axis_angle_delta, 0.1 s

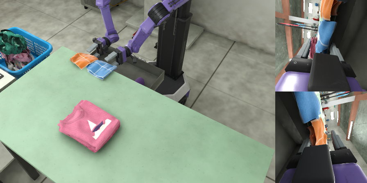R 574 -134 807, 99 9 -5, 5 0 100, 67. L 554 -2 804, 100 -8 -5, -5 1 -100, 67. Base. Camera 1268 847 1835, -49 -43 -76, -65 76 0

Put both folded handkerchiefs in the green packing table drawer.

right position: -0.1 -0.1 0.1
left position: -0.2 0.0 0.1; rotation: 0.45 0.69 0.57 0.1
base: 0.0 0.0 0.0
